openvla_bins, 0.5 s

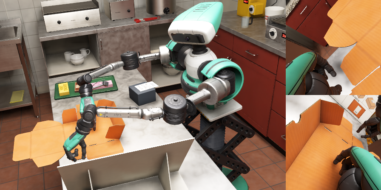R -243 143 1527, 6 89 46, 20 44 -87, 44, tips 14 6 124, 14 88 125, 6 44 73, -10 41 65, -21 39 58. L -266 261 1282, 21 88 43, 96 -26 7, 10, tips 15 -29 125, 15 -65 125, 6 -44 74, -10 -40 66, -21 -39 59. Base. Camera 842, -6 -88 -47

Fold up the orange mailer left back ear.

128 128 128 128 128 128 127 128 128 128 128 128 128 128 128 128 128 128 128 128 128 128 126 130 128 128 128 128 27 128 128 128 128 128 128 128 128 128 128 128 128 128 128 128 128 128 128
